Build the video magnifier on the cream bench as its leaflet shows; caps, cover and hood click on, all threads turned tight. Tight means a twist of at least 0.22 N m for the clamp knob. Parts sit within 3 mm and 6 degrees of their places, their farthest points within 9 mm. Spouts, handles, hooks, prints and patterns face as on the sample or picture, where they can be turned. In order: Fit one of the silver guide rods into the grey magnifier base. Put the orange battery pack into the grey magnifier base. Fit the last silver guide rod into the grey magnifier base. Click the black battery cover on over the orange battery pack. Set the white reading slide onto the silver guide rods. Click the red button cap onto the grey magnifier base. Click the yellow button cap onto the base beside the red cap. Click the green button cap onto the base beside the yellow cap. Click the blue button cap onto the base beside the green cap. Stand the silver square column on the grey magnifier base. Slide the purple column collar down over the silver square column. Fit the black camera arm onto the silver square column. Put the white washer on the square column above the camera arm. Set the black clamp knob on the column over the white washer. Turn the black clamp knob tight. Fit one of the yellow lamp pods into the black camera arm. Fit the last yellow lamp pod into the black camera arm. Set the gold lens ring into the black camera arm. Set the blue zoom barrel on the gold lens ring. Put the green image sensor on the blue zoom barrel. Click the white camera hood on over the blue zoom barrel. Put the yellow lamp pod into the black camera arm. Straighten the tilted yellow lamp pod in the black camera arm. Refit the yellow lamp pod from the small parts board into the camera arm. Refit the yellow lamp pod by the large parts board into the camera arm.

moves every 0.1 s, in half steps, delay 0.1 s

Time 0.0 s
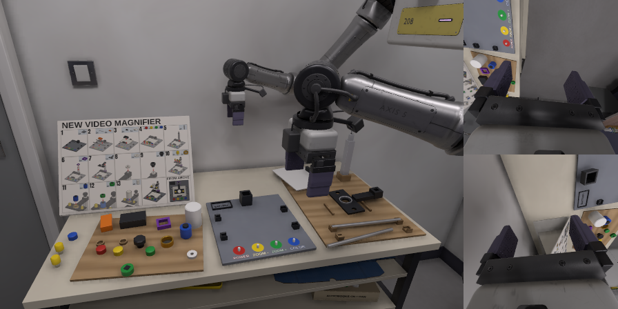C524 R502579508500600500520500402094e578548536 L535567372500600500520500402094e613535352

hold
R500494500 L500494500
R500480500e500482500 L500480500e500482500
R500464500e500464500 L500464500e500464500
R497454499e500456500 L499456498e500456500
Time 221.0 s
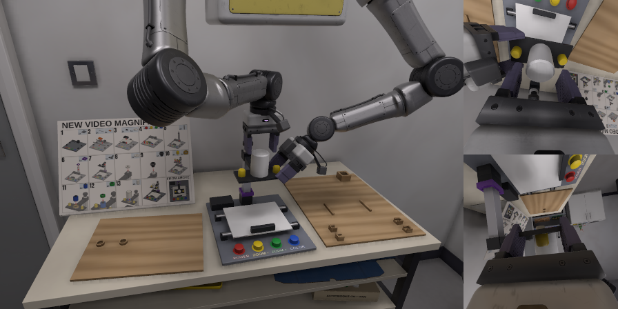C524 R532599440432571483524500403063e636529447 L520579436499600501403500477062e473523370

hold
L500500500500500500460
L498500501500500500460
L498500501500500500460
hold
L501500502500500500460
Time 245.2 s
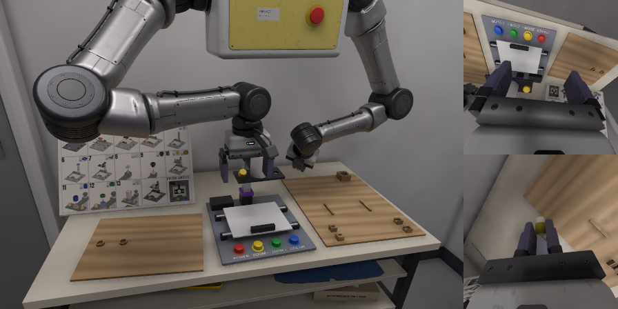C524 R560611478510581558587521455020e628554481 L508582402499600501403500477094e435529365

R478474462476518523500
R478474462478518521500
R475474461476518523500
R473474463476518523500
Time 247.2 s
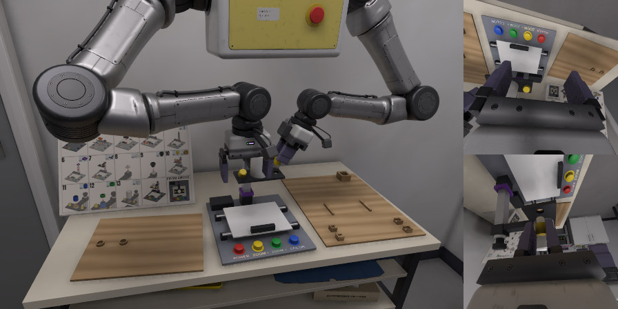C524 R534588440454588490524501403020e635550463 L508582402499600501403500477094e435529365

hold
hold
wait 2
R500506500
R500514500
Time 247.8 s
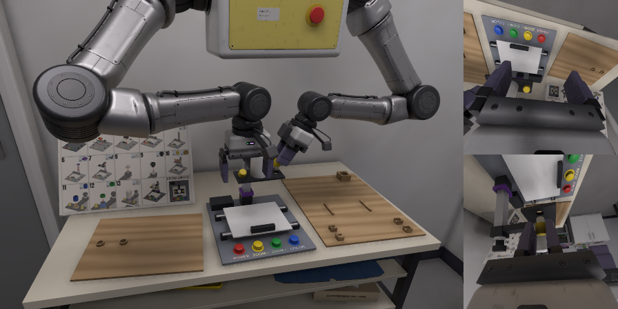C524 R534589440453588490523501403020e636550463 L508582402499600501403500477094e435529365

R498520501
R499522503501500502500
R501520502
R502514499
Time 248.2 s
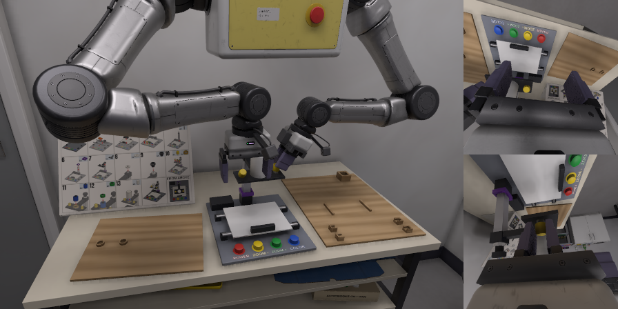C524 R534593440452587490523502403020e636550464 L508582402499600501403500477094e435529365

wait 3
R500500500500500500540
R500500500500500500540
R500500500500500500540
R500500500500500500540
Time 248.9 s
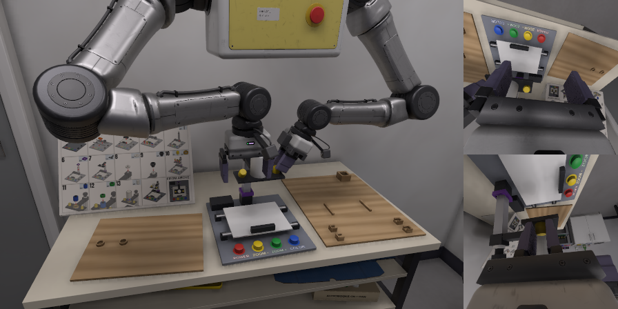C524 R534594440452587490523502403020e636550464 L508582402499600501403500477094e435529365

R500500500500500500540
R500500500500500500540
R500500500500500500535
hold
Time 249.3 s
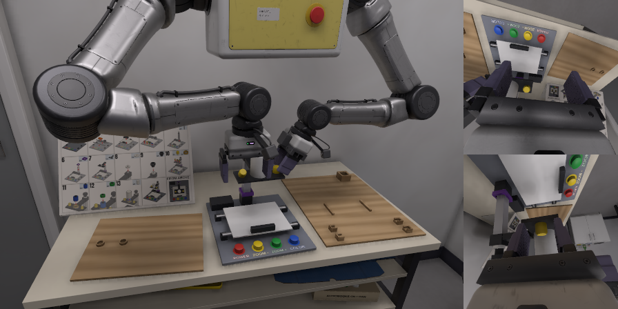C524 R534595440452587490523502403049e636550464 L508582402499600501403500477094e435529365

hold
hold
hold
hold
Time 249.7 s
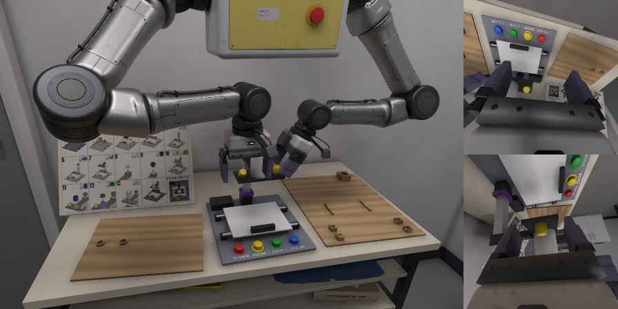C524 R534595440452587490523502403075e636550464 L508582402499600501403500477094e435529365

R498502501499500503500
R497504499497500507500
R496510498494500513500
R493516497494498523500
R494518499493498526500
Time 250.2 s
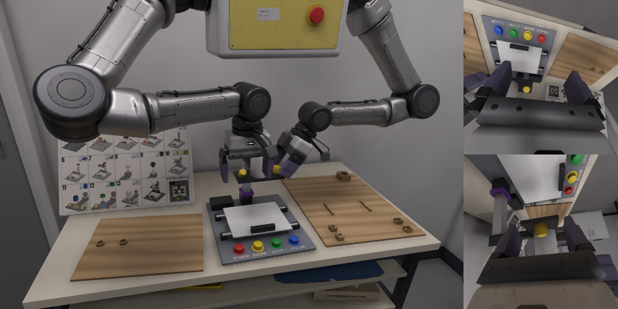C524 R533596440447584489523501403075e637549465 L508582402499600501403500477094e435529365

R494516499494500523500
R494512499496500519500
R496508498497500514500
R500504500498500508500
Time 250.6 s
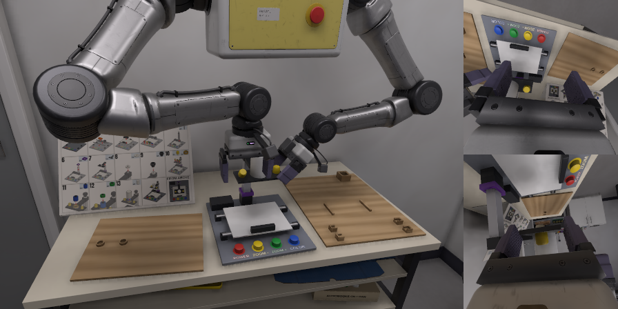C524 R532599439434573485524501403075e640547468 L508582402499600501403500477094e435529365

R500502500
hold
hold
hold
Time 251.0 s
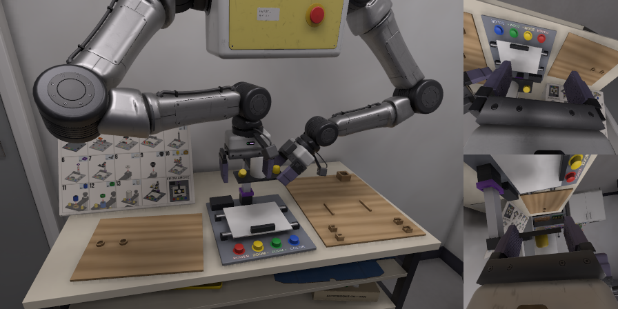C524 R532600439431571484524501403075e640546468 L508582402499600501403500477094e435529365

hold
L498500501500506500460
L498502504502512499460
L497502507503522501460
L494502509504530502500
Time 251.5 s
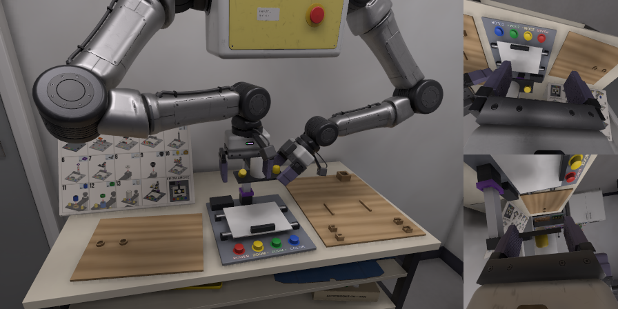C524 R532600439431571484524501403075e640546468 L508582402500600501402500481094e435530366

L495502510505534504500
L493504512505536504460
L493504512504536502460
L493502512504538502463e486520523
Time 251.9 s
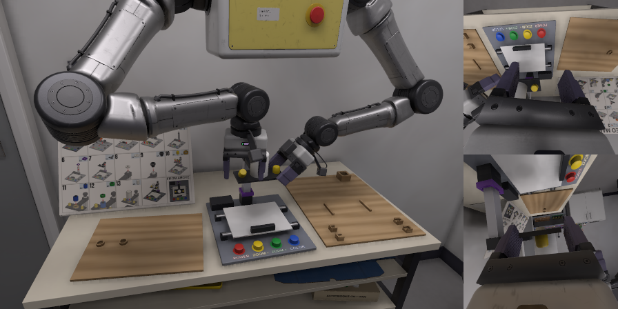C524 R532600439431571484524501403075e640546468 L507582405498600505400498506066e433533369

L495502510505538504500e489520524
L496504512505538504500
L496504512504536502500
L494502513504536502500
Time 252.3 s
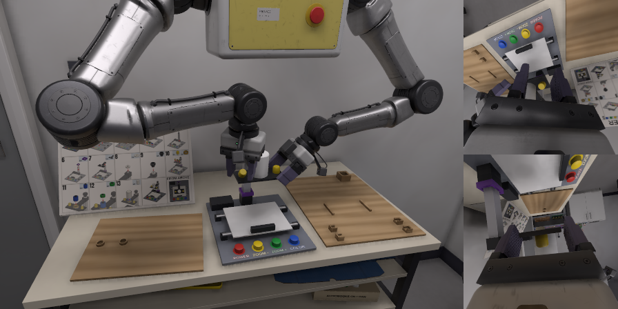C524 R532600439431571484524501403075e640546468 L505583407498600509406495535036e430537374

L496502512504538502500
L496504512505538504500
L496504512507536503500
L496502512506536501500
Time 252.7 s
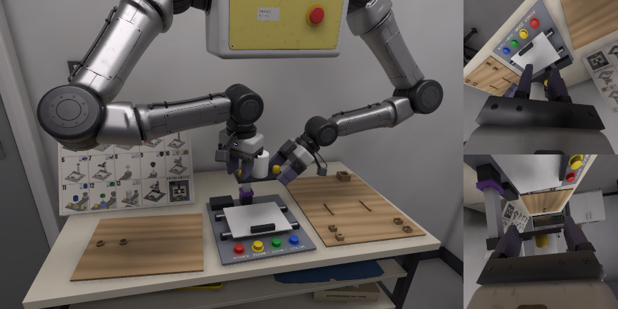C524 R532600439431571484524501403075e640546468 L504584410499599513420491560029e428539378

L496502512504538502500e484516527
L499504513504538502500e485516529
L499504513506536501500e484512527
L499502513506536501500
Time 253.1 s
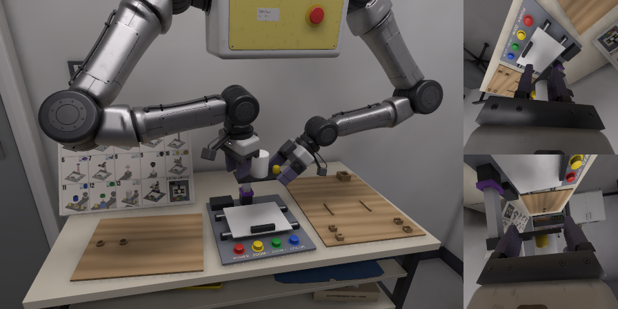C524 R532600439431571484524501403075e640546468 L504584413502599516440488579029e424542383

L499502513506538501500
L499502513504536499500
L499504513504536499500
L499504513506538501500
